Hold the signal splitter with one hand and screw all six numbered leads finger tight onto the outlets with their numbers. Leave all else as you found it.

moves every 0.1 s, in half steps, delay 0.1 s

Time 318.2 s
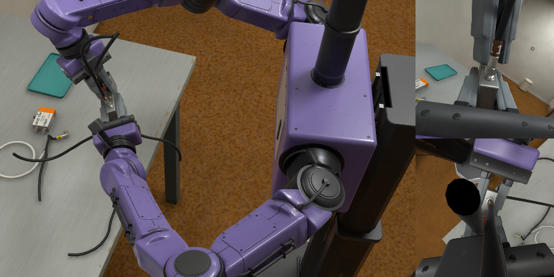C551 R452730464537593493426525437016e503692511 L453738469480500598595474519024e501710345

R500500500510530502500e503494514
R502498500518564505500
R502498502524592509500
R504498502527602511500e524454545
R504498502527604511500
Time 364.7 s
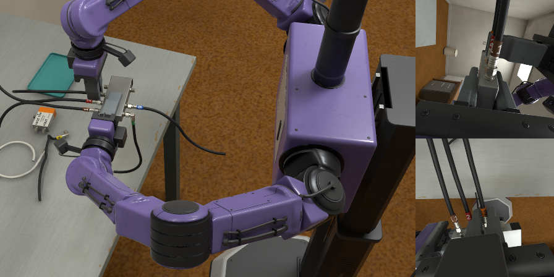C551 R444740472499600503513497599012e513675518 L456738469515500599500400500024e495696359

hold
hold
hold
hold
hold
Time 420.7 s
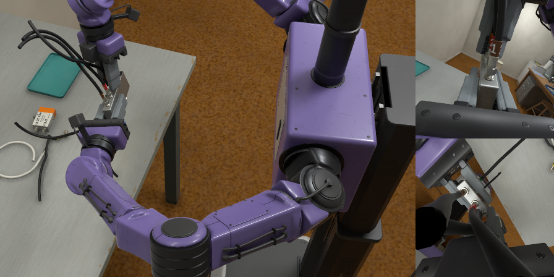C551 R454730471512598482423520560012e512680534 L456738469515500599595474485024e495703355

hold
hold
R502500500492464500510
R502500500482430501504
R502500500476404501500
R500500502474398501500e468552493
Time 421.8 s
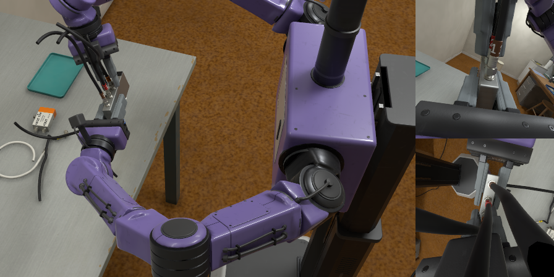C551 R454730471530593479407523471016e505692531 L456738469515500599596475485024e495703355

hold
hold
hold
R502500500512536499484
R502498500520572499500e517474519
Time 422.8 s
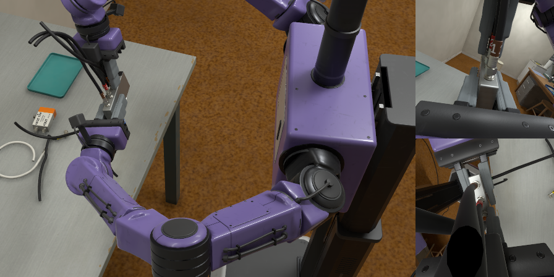C551 R454730471517596480408523532011e510684534 L456738469516499599596475485024e495703355

R502500500508536500500
hold
hold
hold
hold
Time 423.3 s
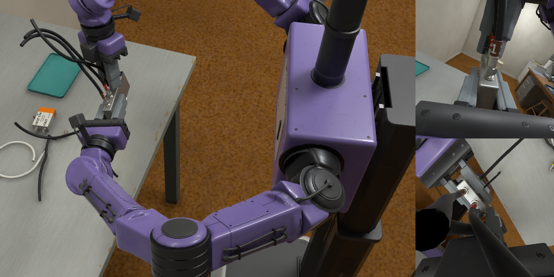C551 R454730471512598483423520560011e512680534 L456738469516500599596475485024e495703355

R502500498492464498510
R502500500484428499505
R500500500476404499500e468550499
R498502502474398499500
R500502500474398499500
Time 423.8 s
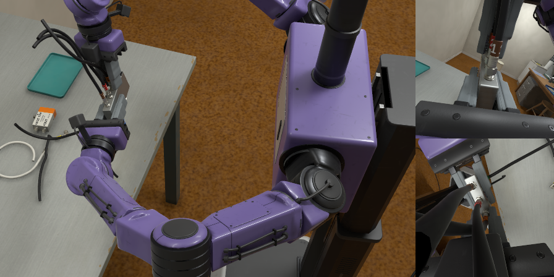C551 R454730471518596480408524530016e510685534 L456738469515500599596474485024e495703355

R500502500476402501500
R502500498482430501500
hold
hold
hold
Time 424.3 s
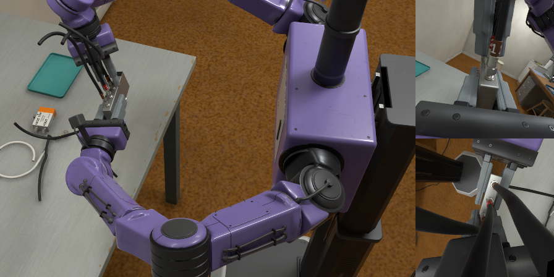C551 R454730471531593480408524468016e504692530 L456738469515500599596475485024e495703355

hold
hold
R502500498510534502484e509490514
R502500498520570501500
R502498500526596501500e525464527
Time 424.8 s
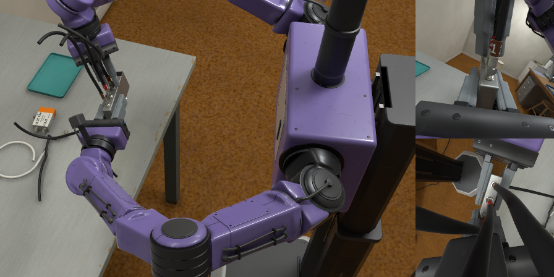C551 R454730470531593480407524471011e505692531 L456738469515500599596475485024e495703355

R502498500526602501500
R502498500526604501500
R502500500526598499500
R502500500518568499500
hold
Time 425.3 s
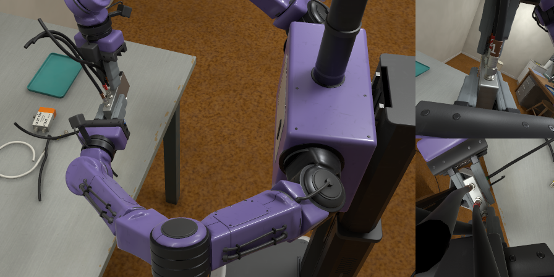C551 R454730471514597481414522547011e511682534 L456738469515499599596475485024e495703355

R502500500502510500500
hold
hold
hold
R502498498492464498510e486524505 L500498500
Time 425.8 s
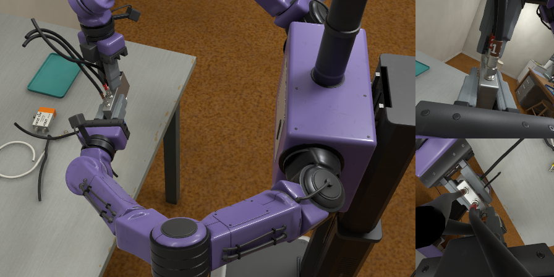C551 R454730471512598483422520560011e512680534 L456738469515500599596475485024e495703355

R502498500484430499505
R500500502476404499500
R498502502474398501500
R500502500474396501500e469550481
R500502498476402501500
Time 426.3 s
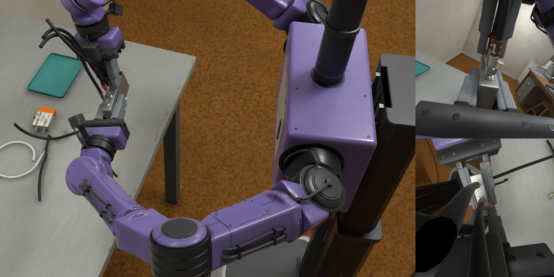C551 R454730471521595479404525514016e508687534 L456738469515500599596475485024e495703355

R502502498484432501500
R502500498492464500500
R502500500
R502500500500498500500
hold
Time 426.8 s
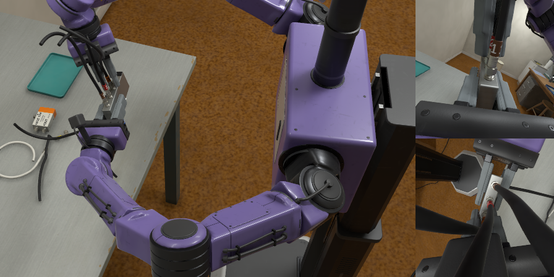C551 R454730470531593480409523466016e504693530 L456738469515500599596475485024e495703355

hold
hold
R502498500510536500484
R502498500518570499500
R502498502524596499500e525462527
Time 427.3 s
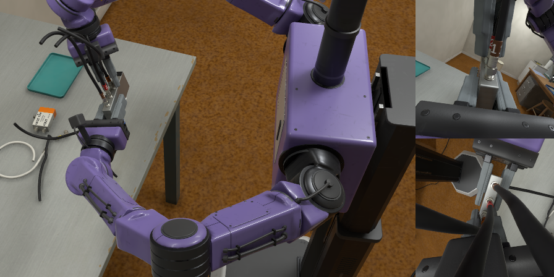C551 R454730470529593479406524477011e506690532 L456738469515499599596475485024e495703355

R502498502526602499500
R502498500528604499500
R502498500526598499500e528452499
R502498500518568499500
R502498500510534500500
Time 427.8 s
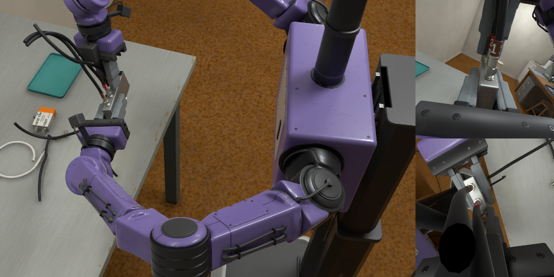C551 R454730471515597481414522547011e511682534 L456738469516499599596475485024e495703355

hold
hold
hold
hold
R502498500492466498510
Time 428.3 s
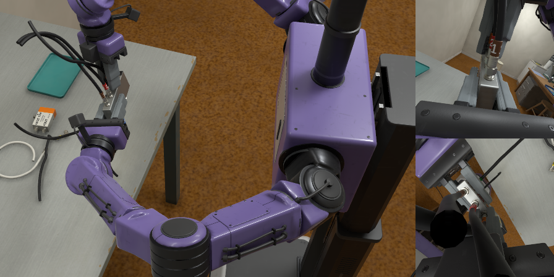C551 R454730471512598483422520560011e512680534 L456738469515499599596474485024e495703355

R502498500482430499505
R500500502476404499500
R498502502474398501500e468552493
R500502500474396501500
R502502498476402501500
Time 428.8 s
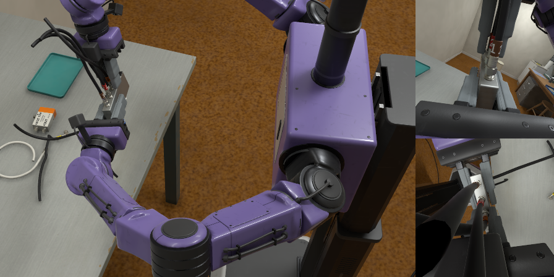C551 R454730471522595479404525514016e508687534 L456738469515500599596475485024e495703355

R502502498484432501500
R502500498492466500500
R502500500
R502500502500498500500
hold
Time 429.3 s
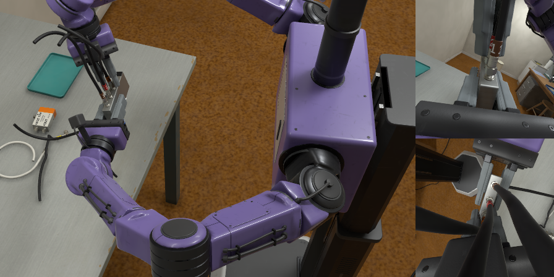C551 R454730470531593480409524467016e504692530 L456738469515500599596475485024e495703355

hold
hold
R502500500504514500484
R502500500508528500500
R502500500512540501500e509488514
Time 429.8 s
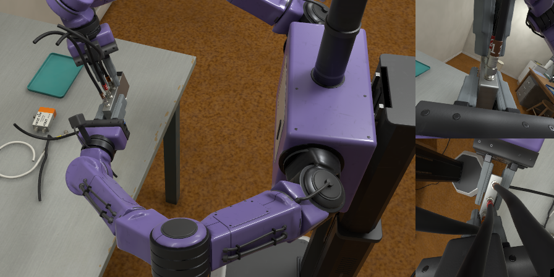C551 R454730471531593479408524469014e505692530 L456738469515500599596475485024e495703355

R502500500512544499500
R502500500512544499500
R502500500512544499500
R502500500512544499500
R502500500512544499500
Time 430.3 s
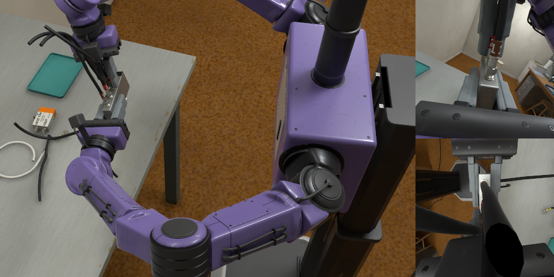C551 R454730471524595478403525502011e507689533 L456738469515500599596475485024e495703355

R502498500512544499500
R502498500512544499500
R502500500512544499500e510482502
R502500500512544499500
R502500500512544499500
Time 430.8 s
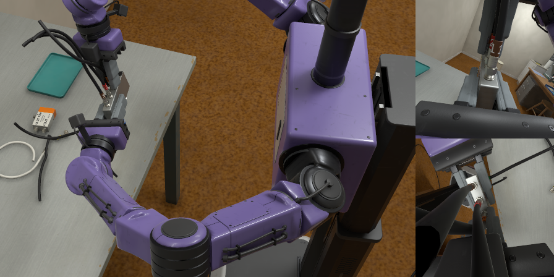C551 R454730471517596480410524536011e510684534 L456738469515500599596475485024e495703355

R500500500512540499500
R502500500508528500500
hold
hold
R500500500
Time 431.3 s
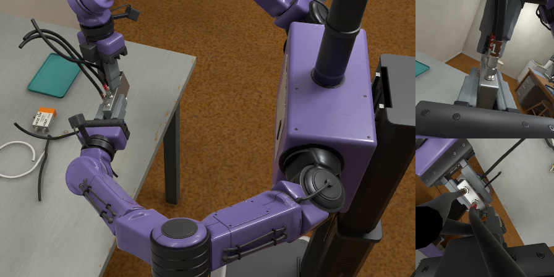C551 R454730471512598483422520559011e512680534 L456738469515500599596475485024e495703355

hold
hold
hold
R502500500492466500510
R502500500482430499505e478538505
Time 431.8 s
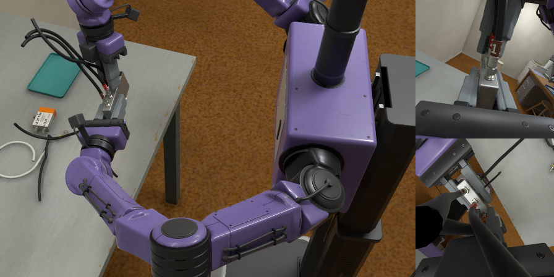C551 R454730471512598483422520559011e512680534 L456738469515500599596474485024e495703355

R500500500476404499500
R498502502474398501500
R500502500474396501500e469550481
R502500498476402501500
R502500498482432501500
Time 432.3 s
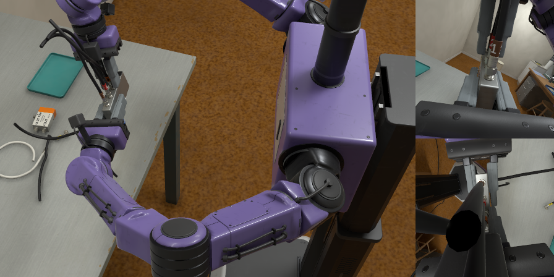C551 R454730471525594478403525497016e507689533 L456738469515500599596475485024e495703355

R502500500492466500500
R502500500498490500500
hold
hold
hold
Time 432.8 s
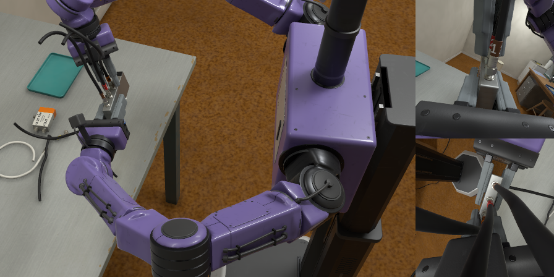C551 R454730471531593480409524467016e504693530 L456738469515500599596475485024e495703355

R500500500504514500484
R500500500508530502500
R502500500512540501500
R502498500512544501500
R502498500512544499500
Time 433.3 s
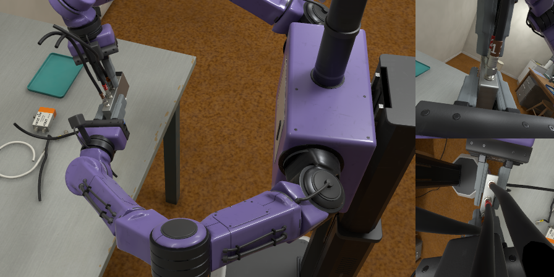C551 R454730471528594479405524481011e505691532 L456738469515500599596475485024e495703355

R502500500512544499500e511486514
R502500500512544499500
R502500500512544499500
R502500500512544499500
R502500500512544499500
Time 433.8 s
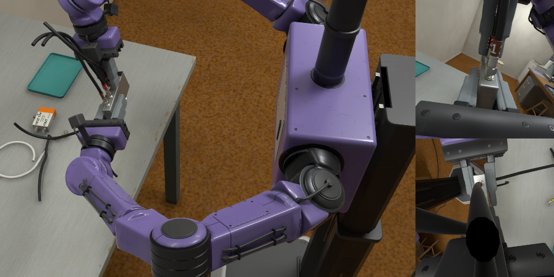C551 R454730471521595479404525516011e508687534 L456738469515499599596475485024e495703355

R502498500512544499500
R502498500512544499500
R500498500512544499500
R500500500512540499500e510484494
R502500500508528498500
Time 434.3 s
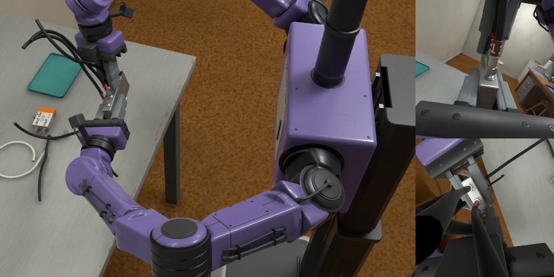C551 R454730471514597481415522549011e511682534 L456738469515499599596475485024e495703355

hold
hold
R502500500500502500500
hold
hold
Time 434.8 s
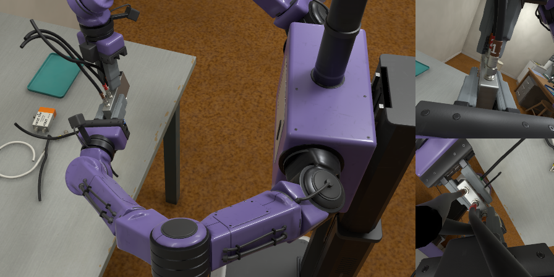C551 R454730471512598482422520559011e512681534 L456738469516499599595474485024e495703355

hold
hold
R500500500492466498510
R500500500484430499505
R500500500476404501500
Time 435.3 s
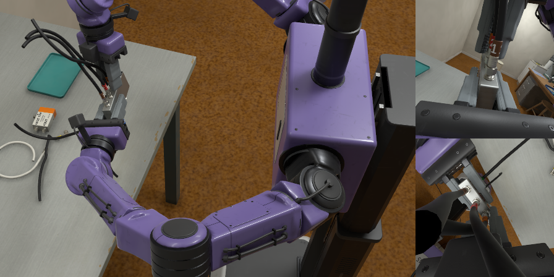C551 R454730470514597481417522551021e512681534 L456738469515500599596474485024e495703355

R500500500474398501500e468550491
R500500500474396501500
R500502500476402501500
R502502500482432501500
R502500498492466500500
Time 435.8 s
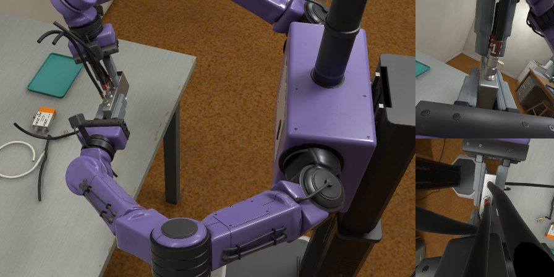C551 R454730471529593479406524475016e505691532 L456738469515500599596475485024e495703355

R502500500
hold
hold
R500500500500500500500
R500500500502502500484
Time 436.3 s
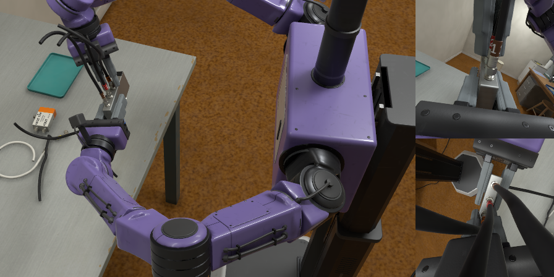C551 R454730471531593480409523467016e504692530 L456738469515500599596475485024e495703355

R502500500504514500500
R502500500508528500500
R502500500512540499500e509490514
R502500500512542499500
R502500500510534500500
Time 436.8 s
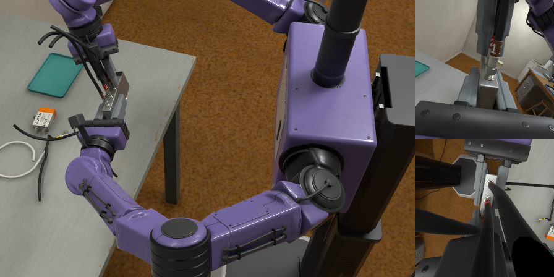C551 R454730471528594479405525484011e505691531 L456738469516500599596475485024e495703355

R502500500506524500500
R500500500500498500500 L500500500500500500500
hold
R500500500
hold
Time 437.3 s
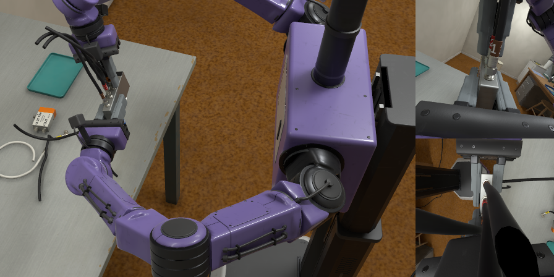C551 R454730471527594478404525491011e506690532 L456738469516499599596475485024e495703355

hold
R502498500502508500500
R504498500504514502500
R502498500504514502500
hold
hold
